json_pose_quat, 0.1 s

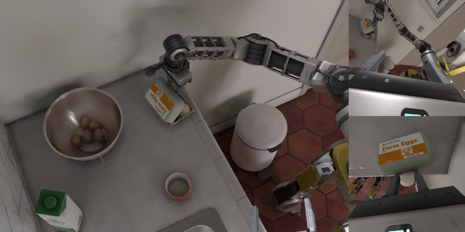R 492 -449 124, 4 1 -100, 35 -94 0, 38. L 382 77 370, -35 -90 -27, -88 22 42, 110. Camera 662 256 1345, -10 -44 -89, -96 27 -2
{"right": {"position": [0.492, -0.449, 0.124], "rotation": [0.002, -0.984, -0.176, -0.019], "gripper": 0.038}, "left": {"position": [0.382, 0.077, 0.370], "rotation": [0.562, 0.586, -0.541, 0.220], "gripper": 0.110}}

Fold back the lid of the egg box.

{"right": {"rotation": [0.002, -0.984, -0.176, -0.018], "gripper": 0.053}}
